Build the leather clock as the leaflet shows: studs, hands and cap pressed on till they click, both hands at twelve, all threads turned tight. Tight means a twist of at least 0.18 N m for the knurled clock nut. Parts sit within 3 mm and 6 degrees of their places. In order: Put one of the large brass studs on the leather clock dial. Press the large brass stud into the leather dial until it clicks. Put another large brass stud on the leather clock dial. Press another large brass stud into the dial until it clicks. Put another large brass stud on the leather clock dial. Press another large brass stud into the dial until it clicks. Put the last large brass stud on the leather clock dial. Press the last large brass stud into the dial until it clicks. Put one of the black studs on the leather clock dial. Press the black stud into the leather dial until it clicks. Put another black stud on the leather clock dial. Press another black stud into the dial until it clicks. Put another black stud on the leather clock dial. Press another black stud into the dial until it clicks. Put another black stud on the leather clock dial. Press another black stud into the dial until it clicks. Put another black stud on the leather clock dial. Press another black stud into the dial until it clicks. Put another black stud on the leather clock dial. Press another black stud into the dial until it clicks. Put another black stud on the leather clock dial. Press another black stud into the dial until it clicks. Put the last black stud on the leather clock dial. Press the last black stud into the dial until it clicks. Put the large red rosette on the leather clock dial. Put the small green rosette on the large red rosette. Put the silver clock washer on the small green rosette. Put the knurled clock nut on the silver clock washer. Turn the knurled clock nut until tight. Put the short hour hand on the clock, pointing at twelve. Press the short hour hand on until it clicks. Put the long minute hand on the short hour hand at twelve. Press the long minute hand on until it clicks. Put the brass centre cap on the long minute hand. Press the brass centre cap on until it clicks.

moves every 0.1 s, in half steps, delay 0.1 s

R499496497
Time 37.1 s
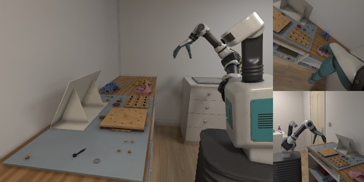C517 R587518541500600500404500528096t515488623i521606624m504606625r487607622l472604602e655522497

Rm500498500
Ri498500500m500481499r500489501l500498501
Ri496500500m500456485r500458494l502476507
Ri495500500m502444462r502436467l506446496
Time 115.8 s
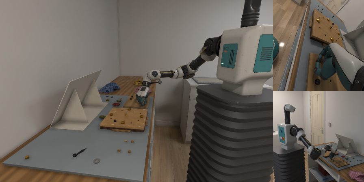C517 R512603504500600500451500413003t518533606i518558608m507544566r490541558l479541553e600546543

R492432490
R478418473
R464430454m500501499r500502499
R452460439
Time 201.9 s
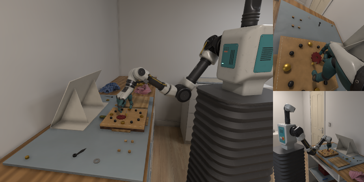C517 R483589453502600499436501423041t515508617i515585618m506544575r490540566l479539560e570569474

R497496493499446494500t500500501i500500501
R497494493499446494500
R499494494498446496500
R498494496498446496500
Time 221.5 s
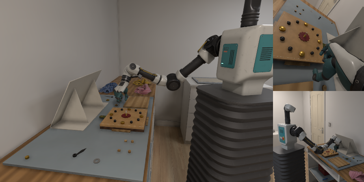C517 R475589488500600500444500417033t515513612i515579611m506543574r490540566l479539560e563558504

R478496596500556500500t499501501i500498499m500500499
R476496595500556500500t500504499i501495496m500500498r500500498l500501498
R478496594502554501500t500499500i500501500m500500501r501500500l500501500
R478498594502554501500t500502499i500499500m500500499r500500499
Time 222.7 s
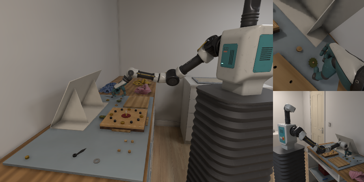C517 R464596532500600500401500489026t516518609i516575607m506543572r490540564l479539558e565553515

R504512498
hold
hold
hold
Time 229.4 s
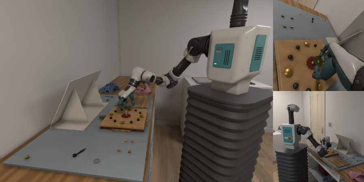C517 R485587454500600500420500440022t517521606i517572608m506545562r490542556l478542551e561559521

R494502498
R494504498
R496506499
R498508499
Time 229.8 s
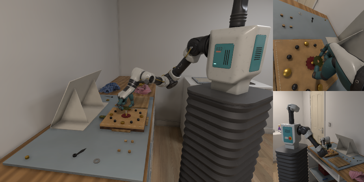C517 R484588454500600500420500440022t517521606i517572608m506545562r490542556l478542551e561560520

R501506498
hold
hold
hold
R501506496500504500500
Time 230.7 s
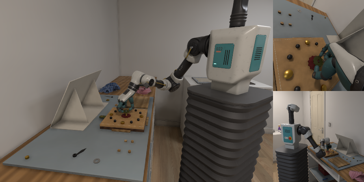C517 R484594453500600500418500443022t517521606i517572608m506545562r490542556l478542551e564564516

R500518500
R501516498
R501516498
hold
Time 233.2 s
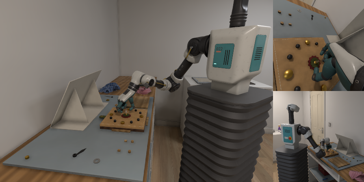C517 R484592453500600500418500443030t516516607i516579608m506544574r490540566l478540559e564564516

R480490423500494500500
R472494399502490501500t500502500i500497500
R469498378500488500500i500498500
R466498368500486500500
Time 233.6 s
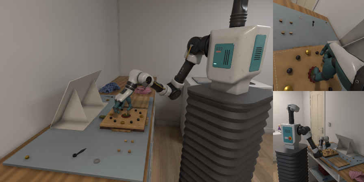C517 R480589441500600500420500440030t516516607i516578608m506544574r490540566l478540559e561574492

R465498363500486500500t500502499i500498499
R465496363502488501500t500504499i501496499m500500499r500500498l501500499
R467496364502488501500t500502500i500499500m500500501r500499500l501499500
R467496364499488502500t500502500i500498500m500500499r500500499l501500500
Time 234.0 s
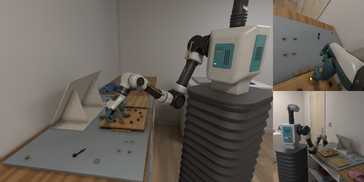C517 R473589414501600500426500433025t516519606i516575607m506544574r490540566l478540559e556574457

R467496364499486502500t500499500m500500501r500500501l500500501
R466496365499488502500t500501499i500497499m500500499r500501500l500500499
R466498368499488502500t501500500i500499500m500500501r500500501l500500501
R468504377499488502500t500501500i500499500l500499500
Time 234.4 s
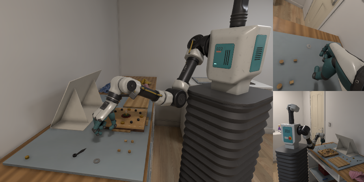C517 R466589391501600500432501427023t516520606i517573607m506544574r490540566l479539559e550563436

R477524409499492502500i500500501l500500501
R487544448499496502500
R496556481
R498550496
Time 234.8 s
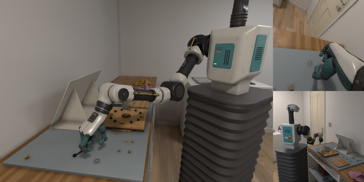C517 R460594368501600501437501422021t516521606i517572608m506544575r490540566l479539560e543551426

R501536503
R502524501
R503510499
hold
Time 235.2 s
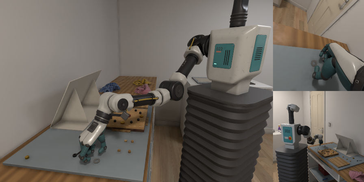C517 R460602368500600500437500422021t516521606i517572608m506544575r490540566l479539560e543551426

hold
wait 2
R503496502
hold
R503496502
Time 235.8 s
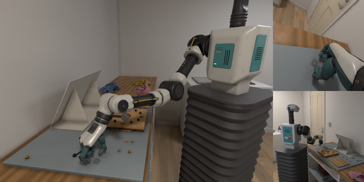C517 R460603368500600500437500422021t516521606i517572608m506544575r490540566l479539560e543551426

hold
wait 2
R507508500
R512520501t501505500i501495500
R512524501
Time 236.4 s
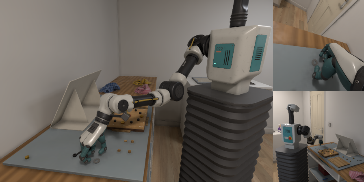C517 R460603368500600500437500422021t516521606i517572608m506544575r490540566l479539560e543552426

R506518499i501495500
R503508499i500495500
Rt500501500i500495500
Rt500502500i500495500
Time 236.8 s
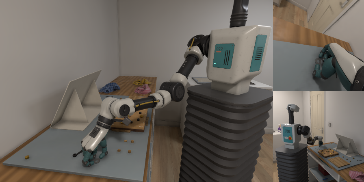C517 R461607368500600500437500422014t517526606i518567607m506544575r490540566l479539560e544552427

Rt500503500i500495500
Ri500498500
Rt500501499i500498499m500500499r500500499l500500499
Rt501503498i501496498m500500497r500500497l501500497
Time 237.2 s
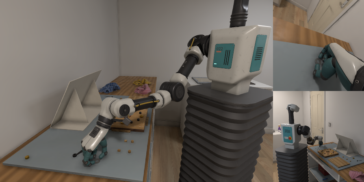C517 R461607368500600500437500422011t517527607i518563608m506544575r490540566l479539560e544552427

hold
Rt500504499i501495499m500500497r500500497
Rm500500497r500500497l500500497
hold
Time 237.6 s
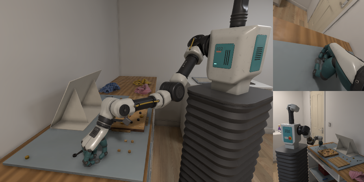C517 R461607368500600500437500422011t518528607i518564608m506544572r490540564l479539557e544552427

Rm500500497r500500497
Rm500500497r500500497l500501498
hold
R503498499m500500497r500501498l500501498
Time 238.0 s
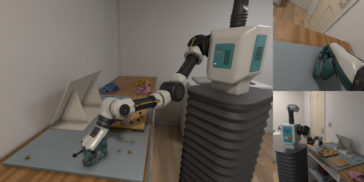C517 R461607368500600500437500422011t518528607i518564608m506544568r490540560l479539554e544552427

R503494499
R503490499
R502476504t500503498m500501499r499502499l500501500
R502458508500502500500t499501498i500496498m500501501r499501500
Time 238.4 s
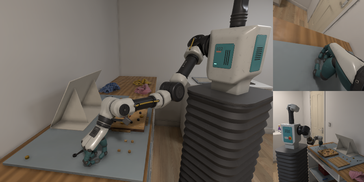C517 R461607368500600500437500422010t518528607i518564609m506544565r490541558l478540553e544552427

R501452534500508500500m500500502r500501501l500500501
R498460574499518497500r500500502l501499502
R501472609499526497500i501496498m500499502
R507476625499532497500
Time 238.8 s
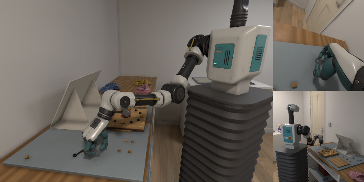C517 R461600375501600500433500426011t517528606i518564608m506544566r490542559l478541553e546557430

R522478628501534498500t500502499m500500501
R532478628503536499500i501495498
R538478625502538501500t500503499m500501499r500500499l500500499
R544476624502540501500m500501498l500501499
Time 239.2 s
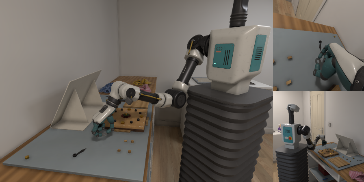C517 R464596400501600499418501443011t517528607i518564608m506544568r490542560l479540554e553568443

R545476625502540501500i501495497r500501498l500501498
R545476625502538501500t500503498m500500498
R545476625500538500500
R547476624501538498500
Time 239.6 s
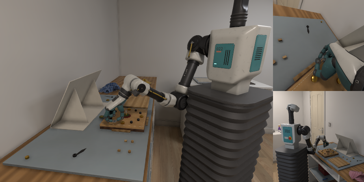C517 R471592421500600499407500463011t517528607i518564608m506545566r490542558l478541553e562576459

R546478614501538498500
R540480597503534499500
R531486572503526499500
R522496546503516499500
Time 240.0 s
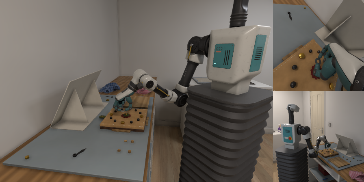C517 R481587447500600499401500490011t518528607i518564608m506544565r490542558l478541552e568578480

R512506525501508498500i500495498
R504510508500504500500t499501499i500496499m500500501l500500501
R502508501m500500502r500499501
R501506498r500499502l501499502
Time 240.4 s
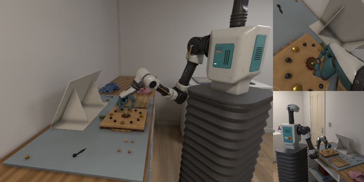C517 R484588454500600500400500498011t518528607i518564608m506544565r490542558l478541552e570577489

Ri501496498m500500502
hold
hold
hold
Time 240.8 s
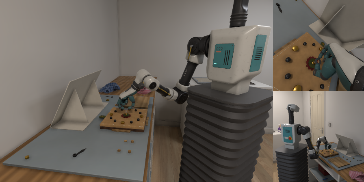C517 R484589454500600500400500498011t517528607i518564608m506544567r490541560l479540554e571578489

hold
R501496496
hold
hold
hold
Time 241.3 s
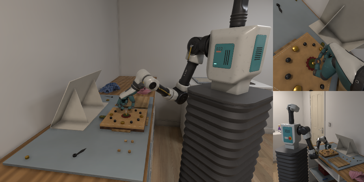C517 R484589453500600500400500498011t517528607i518563608m506544568r490541560l479540554e570578488

R501514498
R500528500
R500534500
R501528498
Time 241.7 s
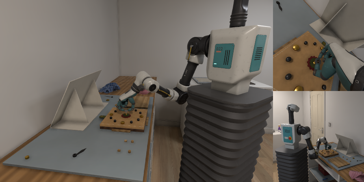C517 R484593454500600500400500498011t517528607i518563608m506544568r490541560l479540554e572578488

R501524498
R501520498
hold
R501502498
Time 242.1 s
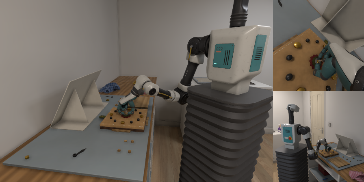C517 R483598454500600500400500498011t517528607i518563608m506544568r490541560l479540554e574578488

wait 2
Rt500501499i500498499
Rt500500501i500499500
Rt500498500i500502500
Rt500495500i500505500
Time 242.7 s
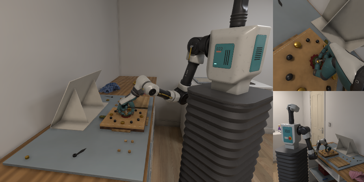C517 R483598454500600500400500498011t517528607i518564608m506544568r490541560l479540554e575578488

Rt499491499i499510499m500500502r500500502l500500501
Rt499495499i499508499m500499504r500499503l500500502
Rm500499505r500499504
Rt500501500r500499503l500500502
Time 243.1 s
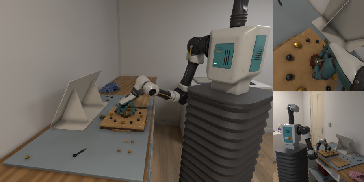C517 R483598454500600500400500498022t516520607i517572607m506544569r490541562l479540555e575578488

Rm500500503
Ri500499500r500500502l500500502
R501496498
R501492498
R501486498l500499501
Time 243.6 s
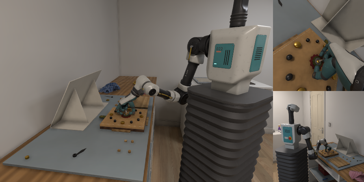C517 R483598454500600500400500498021t516521607i517572607m506543574r490540565l478540558e575578488

R501478498
R501470498
R499460497l501500501
R499460504500502500500
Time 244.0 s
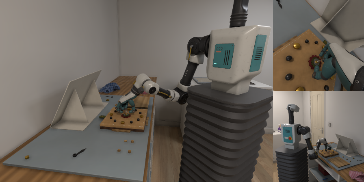C517 R483595454500600500400500498021t516521607i517572607m506543574r490540566l478539559e573578489

R497464515499508504500
R482476536497516505500t500499500i499501501
R460488560494524505500
R432494575489524498500i500501500
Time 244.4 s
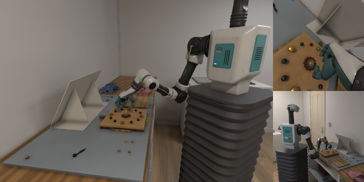C517 R483589456498600500400498502021t516521607i517572607m506543574r490540566l479539560e570576493

R413498579487518484500
R408494582486508471500
R420492586489496463500
R438490591487484462500
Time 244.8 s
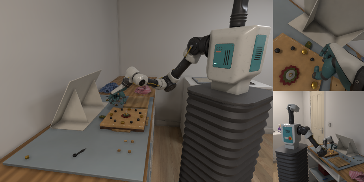C517 R467588472507599491401508515022t516521607i517573607m506543574r490540566l479539560e554560515

R459492593485472465500
R472498595484462474500
R481508596483454489500
R483516600484452502500
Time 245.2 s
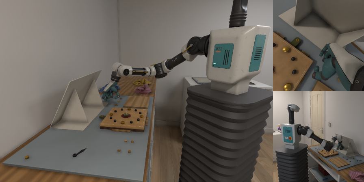C517 R458588491532594486405531497022t516521607i517573607m506543574r490540566l479539560e543540527

R481528606490458515500
R476538610499470523500
R470542612509488530500
R465538612516506533500
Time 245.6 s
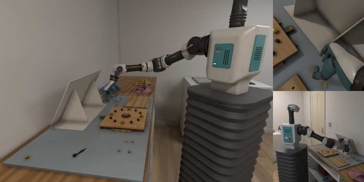C517 R454593511529595488408524469022t516521607i517573607m506543574r490540566l479539560e542531531

R459526603519522530500
R458514590516532526500
R462504566511534522500
R471498546509530518500
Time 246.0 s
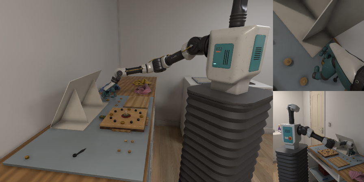C517 R445599533510599496402509481022t516521607i517573607m506543574r490540566l479539560e542533531

R482502526507522512500
R491508513503512507500
R497512505502506504500
R501510498
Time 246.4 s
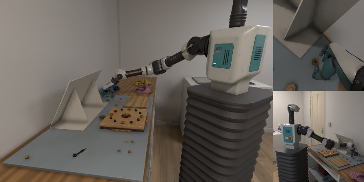C517 R440601541501600500400501497022t516521607i517573607m506543574r490540566l479539560e542536529

hold
hold
hold
hold
hold
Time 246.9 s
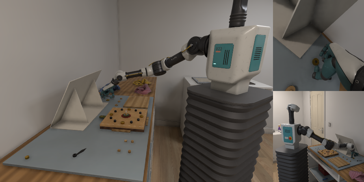C517 R439602541500600500400500498022t516521607i517573607m506543574r490540566l479539560e542537528

R505496496
R507496497
hold
hold
R502496497
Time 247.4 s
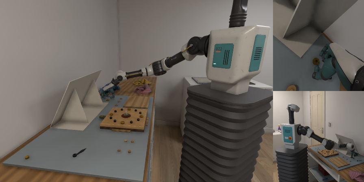C517 R440603541500600500400500498022t516521607i517573607m506543574r490540566l479539560e542537528

R501506498
R499516497500498500500t501505500i501495500
R501520496
R502516494i500495500
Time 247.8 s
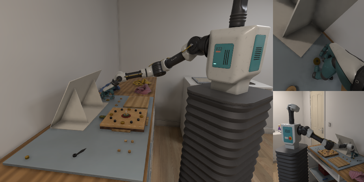C517 R439605541500600500400500497019t517523607i517571607m506543574r490540566l479539560e541539527

R503508495i500495500
Rt500501500i500495501
Rt500502500
Rt500503500i500495500
